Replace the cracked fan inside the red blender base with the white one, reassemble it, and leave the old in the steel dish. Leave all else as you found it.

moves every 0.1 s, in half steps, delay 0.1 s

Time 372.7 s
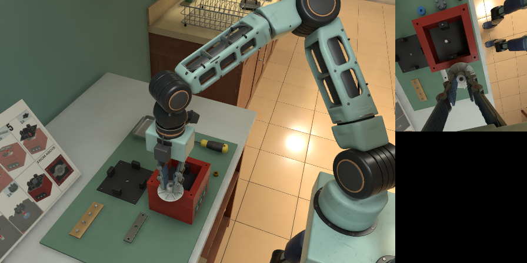C541 R492661389500600499593500463021e564564426

R522502595e550510530
R514514559e524508518
R507516529e508504510
R502512510
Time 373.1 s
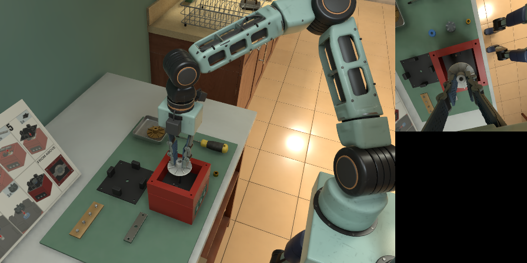C541 R496661407500600499593500463021e575565432

hold
R500502500
R500502500
hold
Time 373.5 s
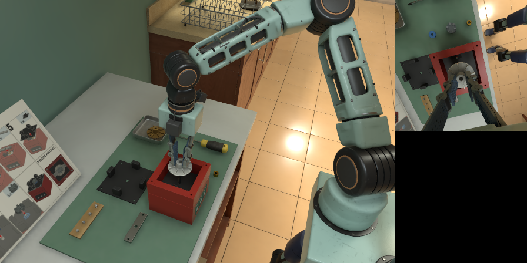C541 R496662407500600500593500463021e575566433

hold
R500504500
R500508500
R500510500
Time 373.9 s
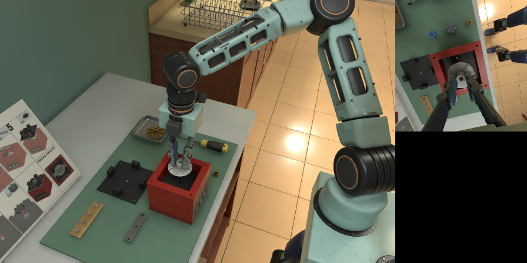C541 R496663407500600500593500463021e575566433

R500510500
R500510500
R500510500
R500510500
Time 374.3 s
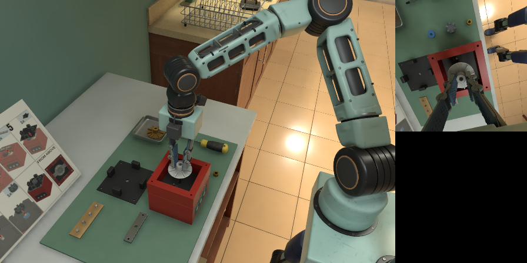C541 R496665407500600500593500463021e574566433

R500512500
R500512500
R500510500
R500510500
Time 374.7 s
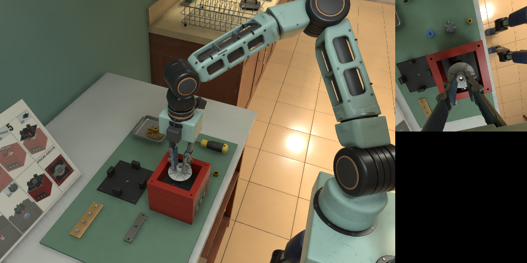C541 R496668407500600500593500463021e574567434

R500512500
R500512500
R500510500
R500510500
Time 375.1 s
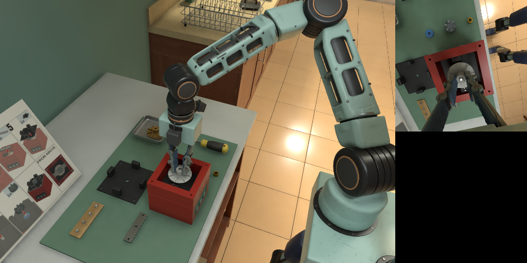C541 R496670407500600500593500463021e573568434

R500512500
R500512500
R500510500
R500510500
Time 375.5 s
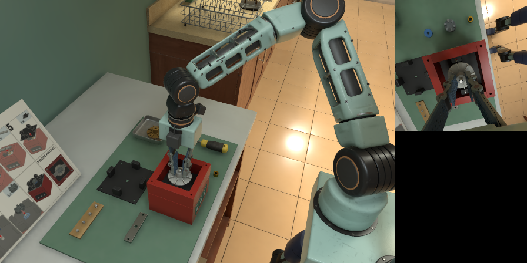C541 R496673407500600500593500463021e572569435

R500512500
R500512500e498510505
R500510500e498510505
R500510500
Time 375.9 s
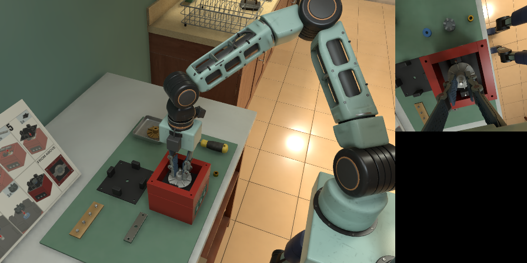C541 R496676407500600500593500463021e571570435

R500512500
R500512500
R500510500
R500508500
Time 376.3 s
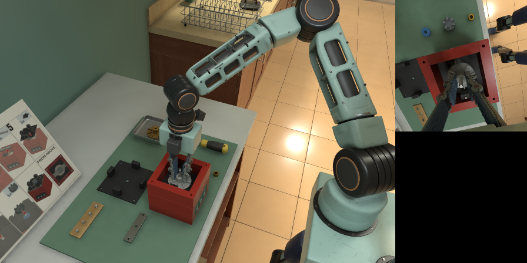C541 R496678407500600500593500463021e570571436

R500508500
R500506500
R500506500
R500506500
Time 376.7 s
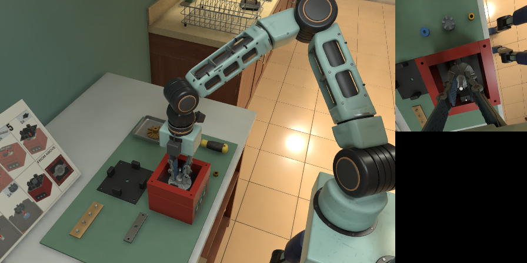C541 R496680407500600500593500463021e570572436

R500506500
R500500500
hold
hold
hold
